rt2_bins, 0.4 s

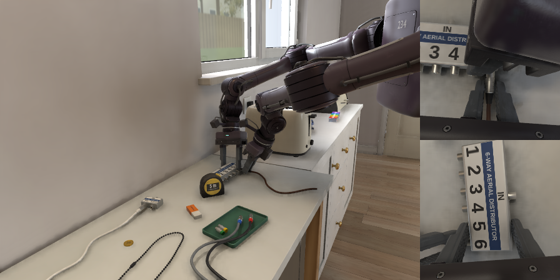R 561 -191 28, 0 34 -94, 87 -47 -17, 56. L 501 -179 20, 41 -22 -88, -48 -88 -1, 14. Base. Camera 457 796 422, 17 -94 -29, -99 -16 -5

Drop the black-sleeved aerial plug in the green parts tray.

0 128 128 128 128 128 128 148 127 129 128 128 128 128 255 128 128 128
